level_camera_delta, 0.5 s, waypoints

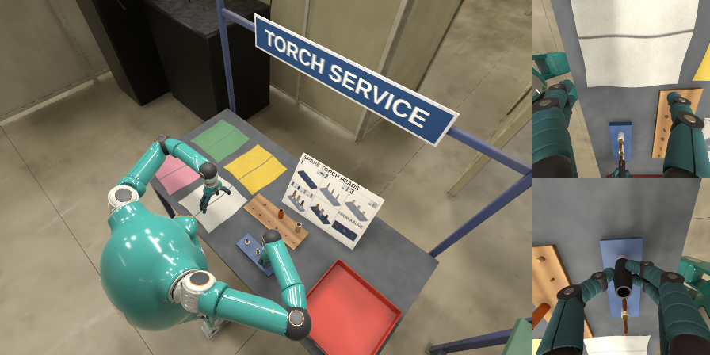R 14 1235 437, -3 100 2, -71 -1 -71, 16, tips 0 -17 145, 12 13 145, -12 20 147. L -238 1178 701, -1 100 -2, 77 1 64, 126, tips 0 75 145, 12 -74 147, -12 -74 147. Base. Camera 2166, 0 82 58, 100 0 0

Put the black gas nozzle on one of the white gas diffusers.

R500505500500500500485t500508497i500497499m500491497 L500500500 B500500500
